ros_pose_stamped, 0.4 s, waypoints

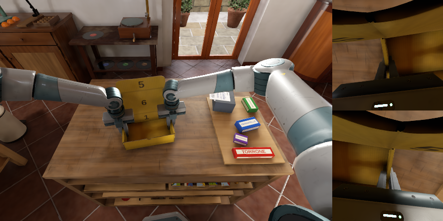R 588 -105 20, 1 0 -100, 5 -100 0, 9. L 577 135 20, 1 1 -100, 5 -100 -1, 9. Base. Head -9 49. Camera 128 -11 687, 65 -10 -75, -15 -99 0
right_pose: {position: {x: 0.5881, y: -0.1051, z: 0.0200}, orientation: {x: -1.000, y: -0.024, z: -0.005, w: 0.001}}
right_gripper: {position: 0.0088}
left_pose: {position: {x: 0.5773, y: 0.1347, z: 0.0201}, orientation: {x: -1.000, y: -0.024, z: -0.005, w: 0.004}}
left_gripper: {position: 0.0089}
base: {forward: 0.0000, left: 0.0000, turn_left: 0.000}
head: {pan: -0.150, tilt: 0.851}

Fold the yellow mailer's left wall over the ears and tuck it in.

right_pose: {position: {x: 0.5891, y: -0.1059, z: 0.0331}, orientation: {x: -1.000, y: -0.024, z: -0.001, w: 0.001}}
right_gripper: {position: 0.0398}
left_pose: {position: {x: 0.5779, y: 0.1342, z: 0.0187}, orientation: {x: -1.000, y: -0.024, z: 0.001, w: 0.000}}
left_gripper: {position: 0.0398}
base: {forward: 0.0000, left: -0.0001, turn_left: -0.001}
head: {pan: -0.152, tilt: 0.850}
